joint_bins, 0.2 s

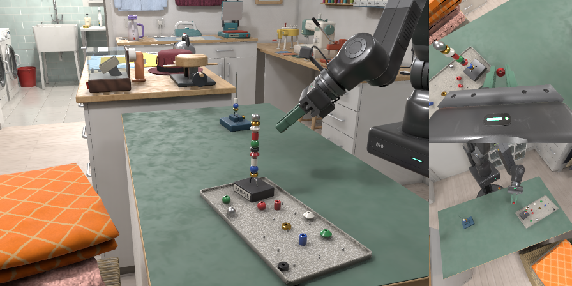R joints -17 37 109 -82 37 -51, 592 10 135, 52 -47 -71, -67 -74 0, 20. Torso joints 434. Base. Camera 1128 736 407, -42 -84 -34, -89 45 0

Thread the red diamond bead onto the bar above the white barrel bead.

143 116 141 126 127 130 0 128 128 128 128
